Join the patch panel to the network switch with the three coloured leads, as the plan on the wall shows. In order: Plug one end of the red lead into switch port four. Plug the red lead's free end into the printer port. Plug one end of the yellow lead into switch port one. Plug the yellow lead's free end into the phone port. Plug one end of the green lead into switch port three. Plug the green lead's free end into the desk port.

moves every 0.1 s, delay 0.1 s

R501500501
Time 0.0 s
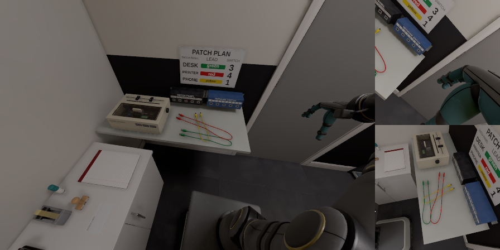C548 R604577324500600500520500598081t513490603i518589604m503590605e544548249

B504499505
B512498518
B525496536
R501501503 B537495553
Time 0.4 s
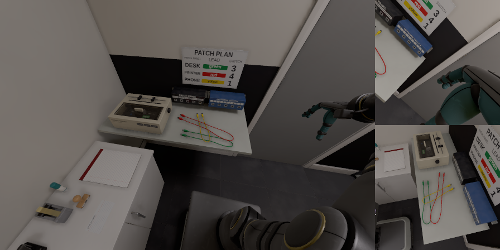C548 R605576324500600500520500598081t513490603i518589604m503590605e544548249

B545494565
B549494571
B549494570
B544494564
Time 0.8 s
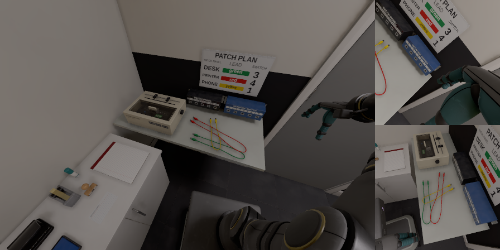C548 R604577324500600500520500598081t513490603i518589604m503590605e543548247

B536495553
B525496537
B512498518
hold
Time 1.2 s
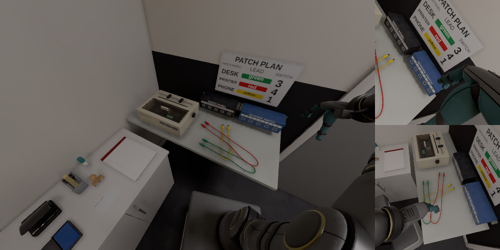C549 R604577324500600500520500598081t513490603i518589604m503590605e543548247

hold
hold
hold
hold
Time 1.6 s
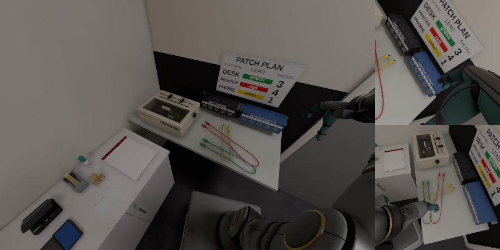C548 R604577324500600500520500598081t513490603i518589604m503590605e544548249

Ri499500500m500496500
Ri498500500m500476497
Ri496500500m501455480
Ri496500500m501455466
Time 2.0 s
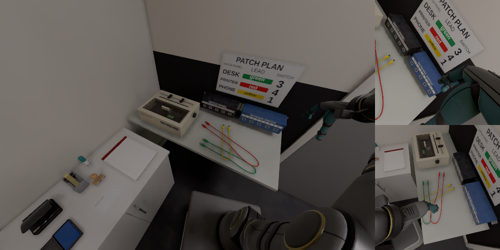C548 R604577324500600500520500598079t513490603i516589604m504574604e544548249

Rm501473462
Rm501490477
hold
Rm500500496
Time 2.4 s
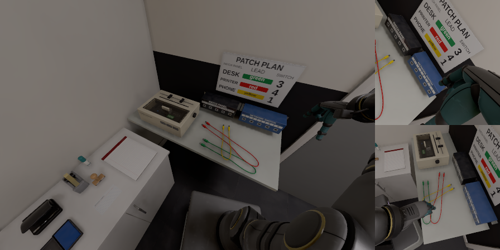C548 R604577324500600500520500598060t513490603i513588604m505537565e544548249

Rt500502501i500498501m500500498
R498505505500501501500t500507501i500492501
R494511511501502503500t500512501i500488501
R486523523502505506500t500512501i500488500
R479534533502507509500i500489500
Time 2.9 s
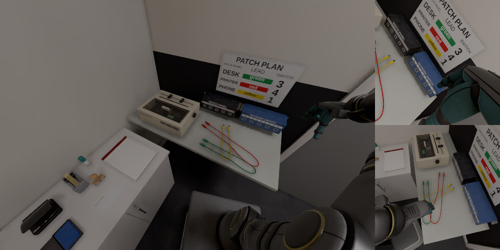C548 R604578325499600500521500598051t513495604i513579606m505537563e544548249

R474543541503509511500t500506499i500489500
R472547544503510512500t500503498i500488500
R471547545505510512500t500507499i500489500
R470547545505510512500t500509500i500495500
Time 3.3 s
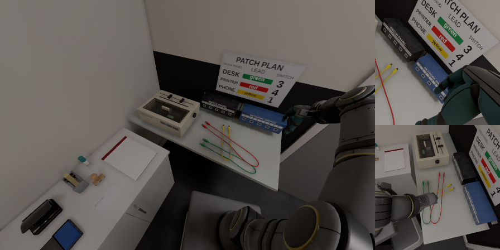C548 R595591337487599504530500595033t513505605i513565606m505536563e545548251

R470548545505510511500t500511500i500494500
R470549545505510511500t500511500
R471549545506510511500t500507500i500498500
R471548545507511511500t500508498i501489497m500500499
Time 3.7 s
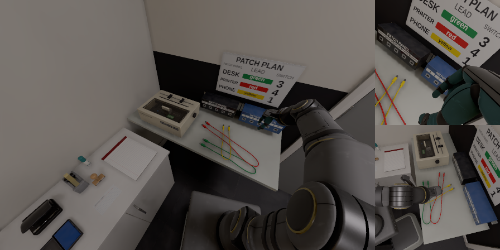C548 R584608353474596511542500591018t513517605i513557606m505536563e549547257

R470547546507511511500t500501500i500499500m500501500
R469547546507511511500t500502499i500497499m500501500
R469546547508510511500t501513497i501489496m500500498
R470547547508510510500t500500501i500502500m500499500
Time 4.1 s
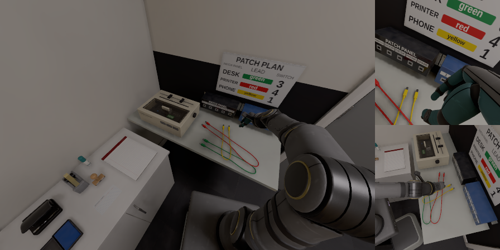C548 R573625369464591522553500585011t513522604i514553605m505537562e554549269

R471546544508510509500t500507499i500495499m500499499
R473543542507510509500t499495502i499509503m500500501e556533539
R473538543508510510500e558543540
R472538545510510510500e548553545
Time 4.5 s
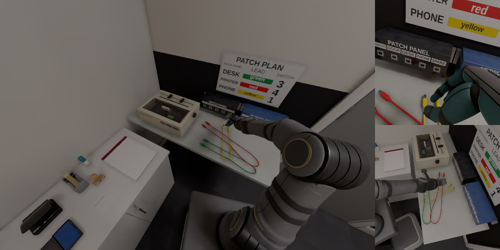C549 R562641384457584534562501578002t513528604i513549604m505536561e567556284

R472541544510510509500t500498500e538560546
R475542538510510508500
R481536528508508507500
R488526517506506505500
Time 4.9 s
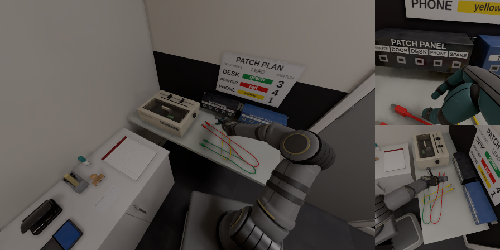C549 R551655399453575547571501570010t513524605i513555606m505537562e581575299

R495515509
hold
R500502501
hold
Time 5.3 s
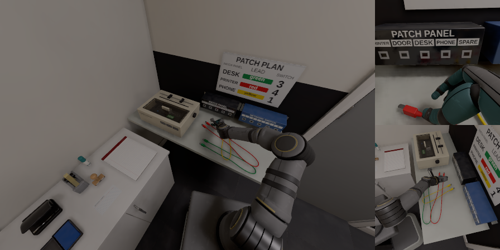C549 R548662404452570553575500567010t513523604i513555606m505537562e583585305

hold
R499501502
R496504505501499500500
R491508510
R487512514501498501500
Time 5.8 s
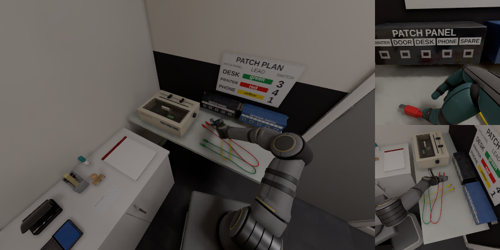C549 R547663405452570553574500567010t513523604i513555606m505537562e582586306

R487513514
R490514512500498500500
R494513508500499500500
R496512505t500503500i500496500
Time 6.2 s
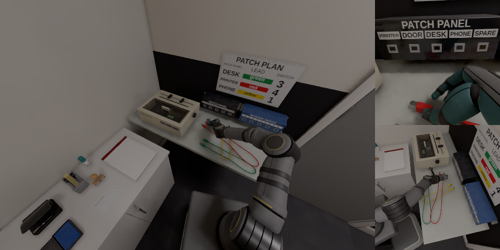C549 R543668410451569553573500568010t513523604i513555606m505537562e580591310

R498509502t500505500i500494500
R499506501t500505500i500493500
Rt500505500i501493500
R500501500t500503500i501494500
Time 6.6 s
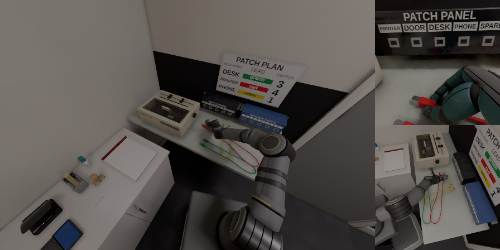C549 R542671411450569553573500569003t513527605i513550606m505537562e579594312

R500501500t500505498i501493497
Rt501510497i502488495m500500497
Rt501515495i502485493
Rt501514495
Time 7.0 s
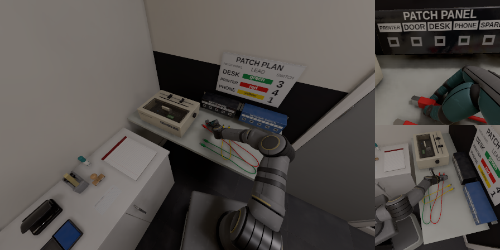C549 R542671411450569553573500569002t513528604i513548606m505537561e579595312

Rm500500497
Ri503487494
Rm500500497
hold
Rm500500498
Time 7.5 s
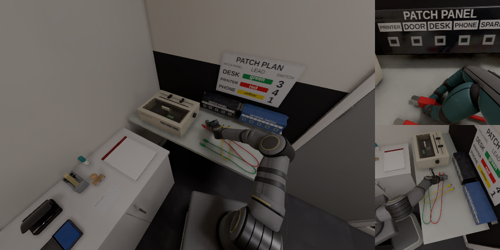C549 R542671411450569552573500569001t513529604i515548605m505537557e579595312

hold
R501495500499502501500m500500498
R502489500497504503500
R508482497494508508500
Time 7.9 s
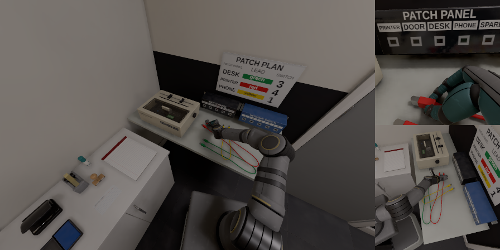C549 R542671411451569553574501568001t513529604i515548605m505537555e579595312

R517479492491512512500t503513496m500501498
R532481485488516517500e506472483
R544485480486519520500e511473479
R552490476486520522500e516478476
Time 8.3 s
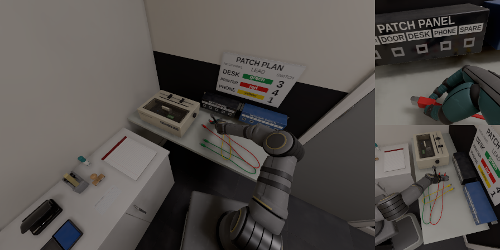C549 R549664407448567552581520555001t513529604i515548605m505538553e579586309

R555492475487521524500e520483474
R555494474488521525500e527492472
R555494475490522526500e535502469
R555494474491521526500
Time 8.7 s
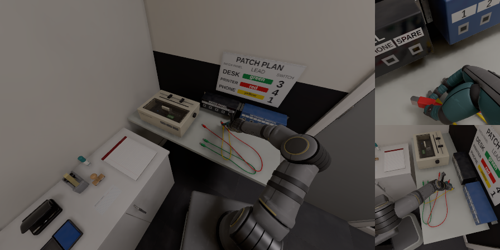C549 R568661399444560556582550529001t513529604i515548605m505538552e585580300

R555495474493521527500
R555494473495521527500t504514495
R555495473497521527500
R555495473499521527500
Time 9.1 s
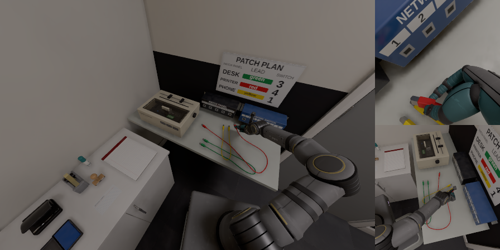C549 R587659391442547567566575504001t513529604i515548605m505538552e599585287

R554495474500521527500
R554495474502521527500
R553495474503521527500
R552496475505521527500
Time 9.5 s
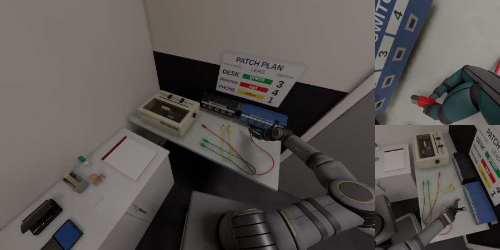C548 R606657382449529581537592491001t514529604i515548605m505538552e609594273

R550496479507521526500
R542499489507519523500
R533501499507516519500
R520503508505511513500
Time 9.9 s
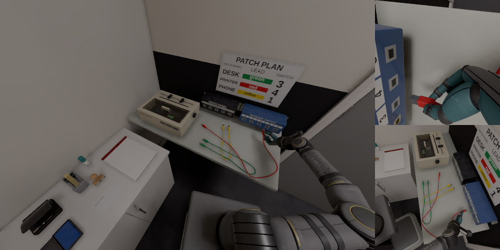C548 R623655376464509593505600493001t514529604i515548605m505538552e613605262

R512502510504507508500
R504501508502504504500
hold
hold
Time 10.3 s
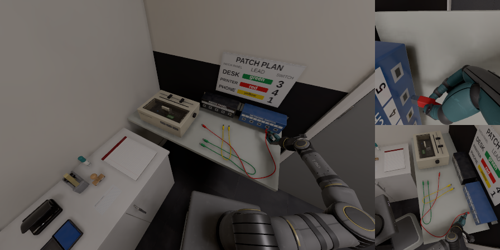C548 R628655379472501596494600497001t514529604i515548605m505538552e614610262

R500500500
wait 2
R500500501
R501500502
R502500504500500501500
R502500506500500502500
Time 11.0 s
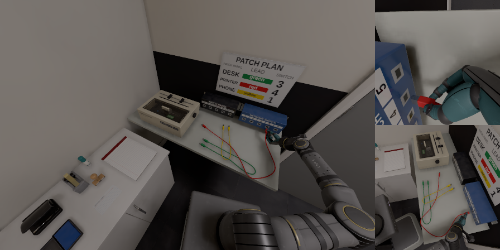C548 R628656380473501596494600497001t514529604i515548605m505538552e614610263

R502500507
R503500507
R504500507
R504500507
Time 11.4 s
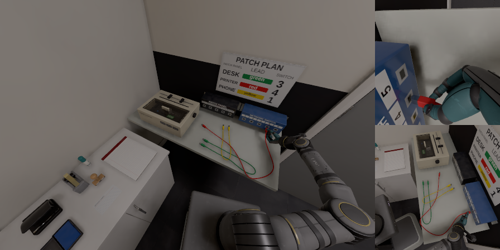C548 R629656382472501596493600497001t514529604i515548605m505538552e614612265

R503500506t504514495i500487495
R503499505
hold
hold
